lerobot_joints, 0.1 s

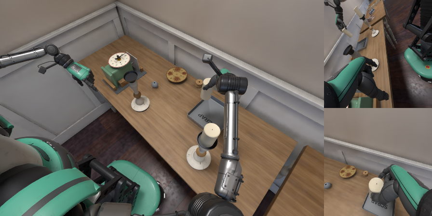R joints 64 59 -52 85 74 -56 44, 623 -300 300, 11 48 -87, 97 -24 -1, 29, tips 14 17 125, 14 75 125, 6 45 62, -10 42 56, -22 42 51. L joints 81 80 -88 106 119 -64 -68, 400 281 206, -1 1 -100, -10 100 1, 60, tips 15 5 124, 15 -98 125, 7 -43 74, -10 -40 66, -21 -39 59. Torso joints 329. Base. Camera 174 -375 794, 42 33 -84, 51 -86 -8
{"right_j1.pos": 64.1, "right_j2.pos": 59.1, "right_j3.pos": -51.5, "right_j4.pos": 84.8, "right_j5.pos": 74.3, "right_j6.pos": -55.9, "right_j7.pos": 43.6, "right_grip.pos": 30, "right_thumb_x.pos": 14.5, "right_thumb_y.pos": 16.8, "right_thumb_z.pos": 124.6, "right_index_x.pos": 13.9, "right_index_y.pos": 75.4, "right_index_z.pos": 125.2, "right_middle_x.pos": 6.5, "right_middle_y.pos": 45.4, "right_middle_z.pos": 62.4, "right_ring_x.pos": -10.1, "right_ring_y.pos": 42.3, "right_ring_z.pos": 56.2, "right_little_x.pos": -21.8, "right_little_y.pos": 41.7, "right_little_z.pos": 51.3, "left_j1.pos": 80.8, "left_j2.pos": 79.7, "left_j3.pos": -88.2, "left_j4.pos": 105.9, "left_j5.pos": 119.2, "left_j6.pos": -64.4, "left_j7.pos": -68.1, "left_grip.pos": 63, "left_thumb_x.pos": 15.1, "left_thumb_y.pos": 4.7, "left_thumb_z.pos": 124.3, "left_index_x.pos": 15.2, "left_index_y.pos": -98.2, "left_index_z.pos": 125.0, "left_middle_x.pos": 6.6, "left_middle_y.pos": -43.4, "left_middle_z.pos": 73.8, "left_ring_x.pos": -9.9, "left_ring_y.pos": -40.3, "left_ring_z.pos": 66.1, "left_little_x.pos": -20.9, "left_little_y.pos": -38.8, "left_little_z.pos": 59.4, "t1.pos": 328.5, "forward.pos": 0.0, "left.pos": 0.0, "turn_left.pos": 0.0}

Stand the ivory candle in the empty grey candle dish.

{"right_j1.pos": 66.7, "right_j2.pos": 54.1, "right_j3.pos": -51.7, "right_j4.pos": 86.4, "right_j5.pos": 73.7, "right_j6.pos": -59.4, "right_j7.pos": 43.3, "right_grip.pos": 14, "right_thumb_x.pos": 16.0, "right_thumb_y.pos": 37.9, "right_thumb_z.pos": 120.5, "right_index_x.pos": 17.0, "right_index_y.pos": 54.1, "right_index_z.pos": 120.4, "right_middle_x.pos": 6.5, "right_middle_y.pos": 44.6, "right_middle_z.pos": 63.0, "right_ring_x.pos": -10.6, "right_ring_y.pos": 41.9, "right_ring_z.pos": 56.6, "right_little_x.pos": -21.1, "right_little_y.pos": 40.8, "right_little_z.pos": 52.1, "left_j1.pos": 80.8, "left_j2.pos": 79.7, "left_j3.pos": -88.2, "left_j4.pos": 106.0, "left_j5.pos": 119.3, "left_j6.pos": -64.4, "left_j7.pos": -68.1, "left_grip.pos": 63, "left_thumb_x.pos": 15.2, "left_thumb_y.pos": 4.8, "left_thumb_z.pos": 124.3, "left_index_x.pos": 15.3, "left_index_y.pos": -97.6, "left_index_z.pos": 125.0, "left_middle_x.pos": 6.7, "left_middle_y.pos": -43.4, "left_middle_z.pos": 73.9, "left_ring_x.pos": -9.9, "left_ring_y.pos": -40.5, "left_ring_z.pos": 66.1, "left_little_x.pos": -20.7, "left_little_y.pos": -39.1, "left_little_z.pos": 59.4, "t1.pos": 328.6, "forward.pos": 0.1, "left.pos": -0.1, "turn_left.pos": 0.0}
